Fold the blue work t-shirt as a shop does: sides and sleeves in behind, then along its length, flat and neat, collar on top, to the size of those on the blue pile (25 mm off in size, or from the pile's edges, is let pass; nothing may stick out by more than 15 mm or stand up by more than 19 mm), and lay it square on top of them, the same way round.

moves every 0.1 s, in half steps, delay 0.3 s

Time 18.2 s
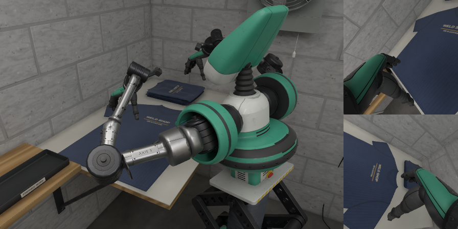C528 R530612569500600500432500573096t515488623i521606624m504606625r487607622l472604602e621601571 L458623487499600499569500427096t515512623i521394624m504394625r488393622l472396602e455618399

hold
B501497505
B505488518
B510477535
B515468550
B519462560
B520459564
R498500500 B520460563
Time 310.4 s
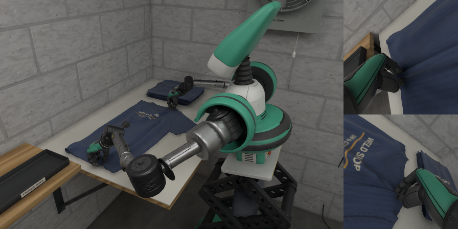C528 R503685622497600500429497570000t514537623i521551625m505552625r487548622l473549610e607639602 L425686490501600503588501453000t515460623i519445625m503446625r487451622l472449609e483628400

R479472511502496502500 L484472507t505463479i498524489
R475466512500494502500i498478489 L484468507502500502500m503512495
R471462514502494502500t507541478m500489494 L483468509502500502500r500501500
R469458516502496504500i498479490m500493497 L481470509l500501500
R465454516502496504500t508546476 L481470509500500502500t504462478m500512494
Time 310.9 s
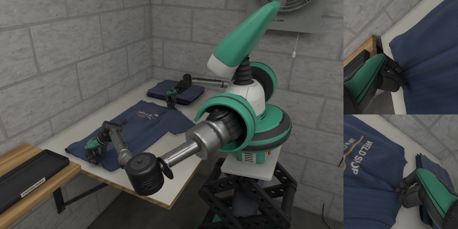C528 R500682624497600500428498569000t514535624i521550625m505549624r487548622l473549610e605640602 L423681491500600503588501453000t516459623i521444626m502447625r487452622l472450609e482628401

R473466512502496502500t508539478 L484476507i498524488
R477466509502496504500i498482490m500495497 L488480505502500502500
R480470507t509543476m500494497 L492488502i498525488m502512494e496490502
hold
Rt509547475i498483490m501494498
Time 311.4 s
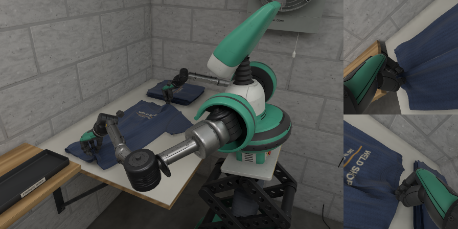C528 R495676626498600500425498566000t512536625i520544623m505543622r487548622l473549610e599640602 L418673494499600504588503453000t516460623i521445626m503447625r487453622l472451609e480626404

hold
R486480507m500494497
Rt509549474i498485491
L496502498
L494504498
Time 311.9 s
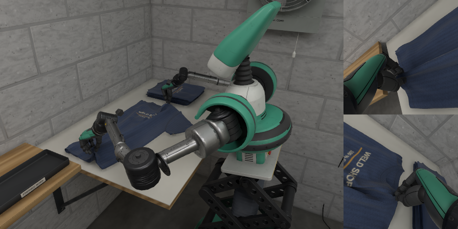C528 R495675626498600500425498566000t511533625i520540622m504541622r487548622l473549610e598640602 L418672494498600505588504453000t517460624i521445626m505447625r487453622l472451609e480625404

Rm501491495
Rt509540477 L500502500
hold
Rt504499501i501509503m501503500r501503500l500504500
hold
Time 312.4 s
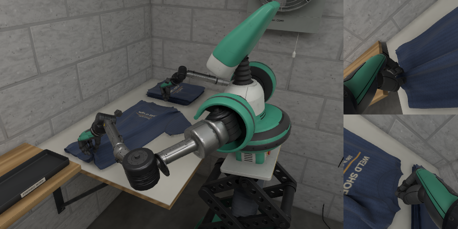C528 R492672627496600501425496565000t511543624i520541622m504547625r487547622l473549610e597640603 L417673493498600505588504453000t517460624i521445626m505447625r487453622l472451609e480625404

Rr500503500
Rt505521492i499495498m501496498
Rt505524490i499492497
Rt503516494i499495498m500497499
Rt503505498i500500499m500499500
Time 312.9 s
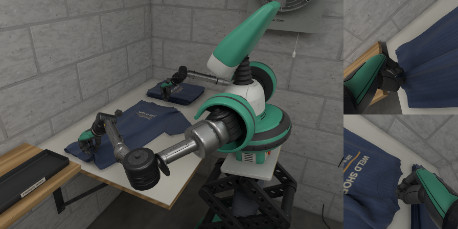C528 R493672627496600501425496566000t513541625i521548624m504550625r488550622l473553610e597640602 L417673494498600505588504453000t517460624i521445626m505447625r487453622l472451609e480625404

Rt502500499i500502500m499500500
hold
R502498498t501497500i501505502m500504501r500504501l499503501 L502500500
R504498498t501483502i501520504m500513502r500514502l497517503 L502502498
R508500496t501466501i502535502m499532502r499533501l498530501 L504504498
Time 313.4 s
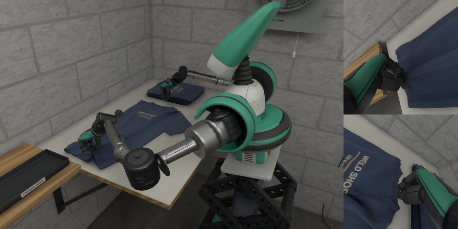C528 R493672627496600501425496566000t513542624i521550625m504551625r487551622l473553610e597640602 L417673494498600505588504453000t517460624i521445626m505447625r487453622l472451609e480625404

R511500491t501464500i500533500m500531500r500534499l501529499 L506508498
R513498489500498498500i499520498l502519497 L508510498498500498500
R515498489498498498500i498511498m501513498r501512498l502512497 L510512495
R517498489l501507498 L510512495
R517498491 L510512495
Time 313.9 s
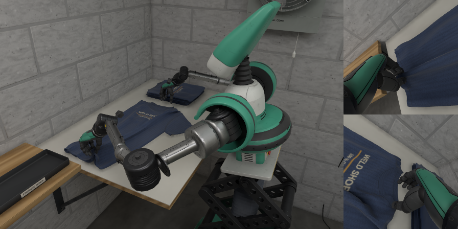C528 R495672626496600501424496565059t514509625i523584628m503582627r487584623l471583611e599640603 L418674493498600505588504453000t517460624i521445626m505447625r487453622l472451609e480626404

R517498489t501500500i500500499 L510512495500500498500
R517500489498500498500 L510512495
R515500489e516484503 L510510497
R517498491 L510512497
R517498489500498498500 L510512497498500498500
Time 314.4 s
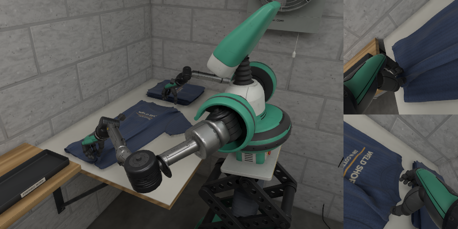C528 R499672623497600500424497565073t515502624i521591626m504591626r487591621l472592608e604637603 L421678492500600504588502453000t517460624i521445626m505447625r487453622l472451609e481626402

R517500489 L510512495
R515500489 L510510497
R515498491498500500500 L510510497
R511498491 L506508498
R510498493 L504506498500500498500
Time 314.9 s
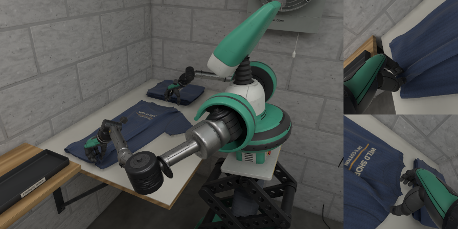C528 R504672620498600500423499564073t515502624i521590625m504591626r487591621l472593608e609633604 L424681491501600503588501453000t517460624i521445626m505447625r487453622l472451609e482627401

R506500496500500498500 L504504498
L502502498
hold
hold
hold
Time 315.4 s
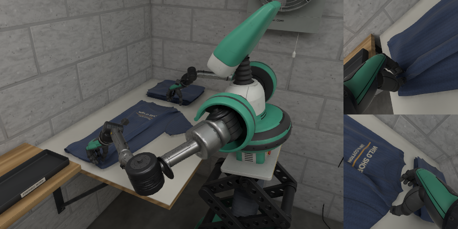C528 R506672618499600499423499564073t515502624i521590625m504591626r487591621l472593608e611631604 L425683491502600503588500453000t517460624i521445626m505447625r487453622l472451609e482627401

hold
L502498500
L502496502
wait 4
R500506500t500505500i500495500m500496499r500495500l500495501
R500512500500498500500i500494500m500495499
R500520498500496502500t500505500m500495500r500495500l500496501
R500524496t500504500m500499500
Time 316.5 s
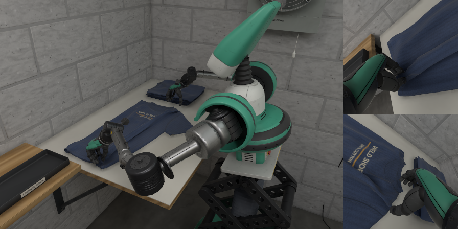C528 R506672619499600499423500564073t515502624i521590625m504591626r487591621l472593608e611631604 L425682491502600503588500453000t517460624i521445626m505447625r487453622l472451609e482627401

R500526496500496502500t500513500i500494500m500497500
R500526498t500503500i500498500m500499500
R502526498502498502500t500499500i500501500
R500524498502496502500
R500520498
